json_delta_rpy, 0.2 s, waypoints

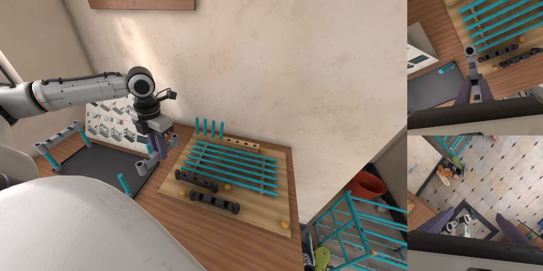R 300 -420 266, 0 0 -100, -57 -82 0, 128. L 333 419 165, 1 0 -100, 10 -99 0, 22. Base. Head 40 40. Camera 135 55 574, 59 49 -64, 64 -77 0

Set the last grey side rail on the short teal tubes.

{"right": {"position": {"x": -0.1, "y": -0.1, "z": 0.0}, "rotation": {"roll": -0.1, "pitch": 0.0, "yaw": 0.0}}, "left": {"position": {"x": -25.2, "y": 31.4, "z": 4.2}, "rotation": {"roll": 0.2, "pitch": 0.5, "yaw": 7.7}, "grip": 0.00}, "head": {"pan": -0.1, "tilt": 0.0}}
